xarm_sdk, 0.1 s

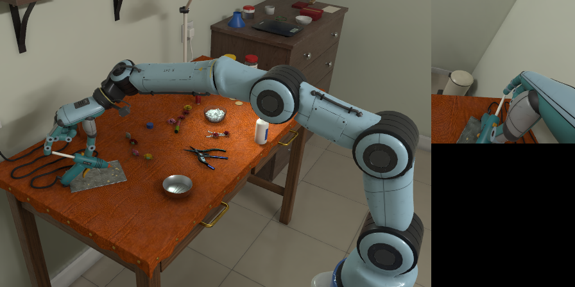R 695 728 114, -4 28 -96, -17 94 28, 60, tips 18 2 148, 18 109 150, 8 52 88, -12 48 79, -25 47 71. Camera -360 583 803, 81 -21 -54, -22 -97 4
arm.set_servo_cartesian([695.1, 727.6, 113.9, 163.5, 0.4, -169.7])
arm.set_gripper_position(448)
arm.move_thumb(18.0, 2.4, 148.0)
arm.move_index(17.9, 109.1, 149.6)
arm.move_middle(7.6, 51.7, 88.4)
arm.move_ring(-11.7, 47.9, 79.0)
arm.move_little(-25.4, 47.0, 71.0)

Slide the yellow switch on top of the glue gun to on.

arm.set_servo_cartesian([695.2, 726.7, 109.7, 163.5, 0.4, -170.2])
arm.set_gripper_position(319)
arm.move_thumb(18.0, 9.3, 148.0)
arm.move_index(17.9, 104.1, 149.6)
arm.move_middle(7.8, 51.7, 88.3)
arm.move_ring(-11.7, 47.9, 79.4)
arm.move_little(-25.1, 47.1, 71.0)
